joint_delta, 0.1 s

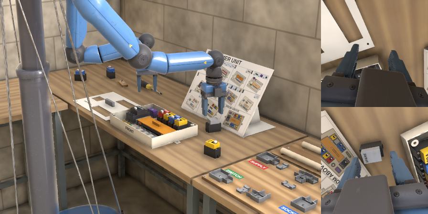R joints -15 33 57 0 -90 91, 606 -77 90, 0 -1 -100, -97 -24 0, 62. L joints 2 -13 117 0 -104 87, 356 223 98, 0 0 -100, 100 -2 0, 62. Torso joints 775. Base. Camera 196 -2025 850, 9 93 -35, 100 -10 0

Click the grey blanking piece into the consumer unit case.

R499516469506516493500 L627481515496505292500 B500500500
